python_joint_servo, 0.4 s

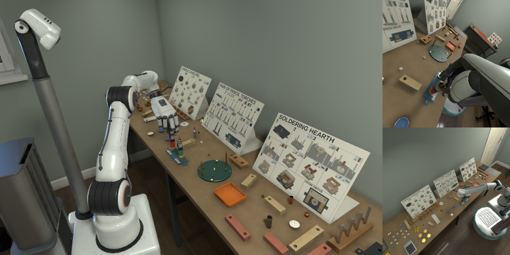R joints -67 43 61 -72 133 92, 384 504 138, 1 0 -100, 28 -96 0, 12, tips 17 49 175, 34 90 179, 8 74 174, -14 59 80, -32 59 72. Torso joints 457. Base. Camera 153 -734 827, 24 85 -48, 95 -30 -7
arm.servo_j([-1.168, 0.746, 1.065, -1.256, 2.313, 1.607])
arm.gripper.move(0.012)
arm.move_thumb(0.017, 0.049, 0.175)
arm.move_index(0.034, 0.090, 0.179)
arm.move_middle(0.008, 0.074, 0.174)
arm.move_ring(-0.014, 0.059, 0.080)
arm.move_little(-0.032, 0.059, 0.072)
torso.move(0.457)
base.move(0.000, 0.000, 0.000)

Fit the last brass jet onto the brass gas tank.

arm.servo_j([-1.169, 0.728, 0.962, -1.427, 2.526, 1.401])
arm.gripper.move(0.023)
arm.move_thumb(0.021, 0.045, 0.176)
arm.move_index(0.034, 0.090, 0.178)
arm.move_middle(0.009, 0.087, 0.177)
arm.move_ring(-0.014, 0.057, 0.088)
arm.move_little(-0.030, 0.056, 0.082)
